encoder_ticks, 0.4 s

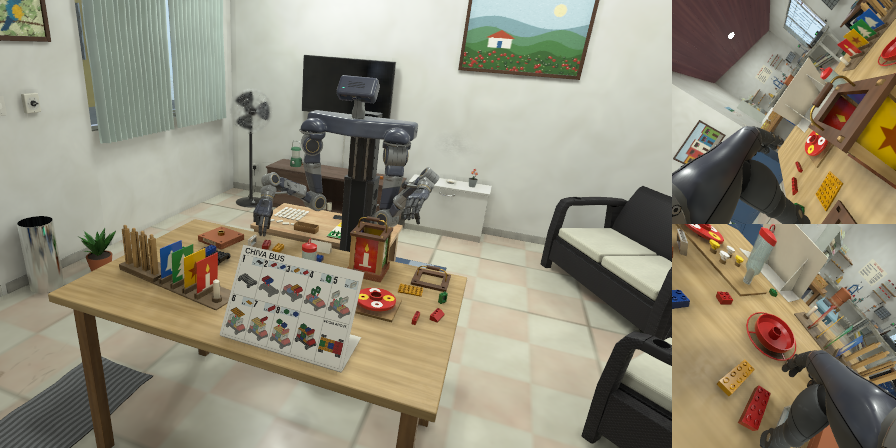R joints 63 -2 -33 117 25 -84 -42, 405 -283 86, 7 -1 -100, 96 26 6, 86, tips 15 -3 124, 23 98 125, 6 97 125, -10 40 66, -21 39 59. L joints 23 9 47 134 56 -105 -58, 343 371 245, 46 15 -87, -87 28 -41, 96, tips 15 12 123, 21 -106 124, 4 -106 125, -13 -107 122, -28 -104 102. Torso joints 600. Base. Camera 2126 675 906, -88 -31 -37, -36 93 6
2764,2023,1673,3377,2337,1095,1575,86,15,-3,124,23,98,125,6,97,125,-10,40,66,-21,39,59,2313,2153,2587,3572,2681,855,1387,96,15,12,123,21,-106,124,4,-106,125,-13,-107,122,-28,-104,102,600,0,0,2048

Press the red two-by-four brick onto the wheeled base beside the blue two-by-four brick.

2754,2015,1675,3329,2321,1102,1562,86,15,-3,124,23,98,125,6,98,125,-10,40,66,-21,39,58,2313,2153,2588,3572,2682,855,1387,96,15,12,123,21,-106,124,4,-106,125,-13,-107,122,-28,-104,102,600,0,0,2048
